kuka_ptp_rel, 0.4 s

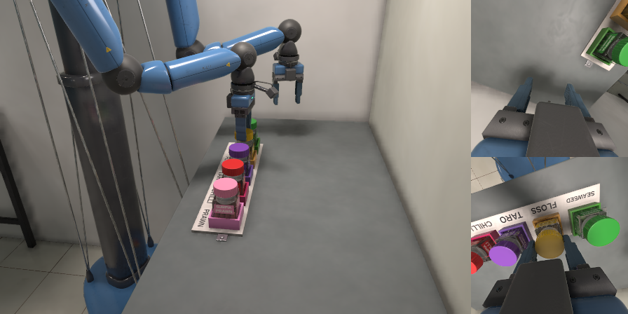R joints -55 14 84 0 -98 -141, 336 146 111, 0 0 -100, -28 96 0, 54. L joints 32 -2 110 0 -108 -86, 366 396 142, 0 0 -100, -81 -59 0, 66. Torso joints 804. Base. Camera 830 -733 541, -46 77 -45, 86 50 -2

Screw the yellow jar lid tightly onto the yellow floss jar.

R: PTP_REL {A1 0.00, A2 -0.08, A3 0.05, A4 -0.12, A5 0.02, A6 43.65}
R: GRIP(40.0)
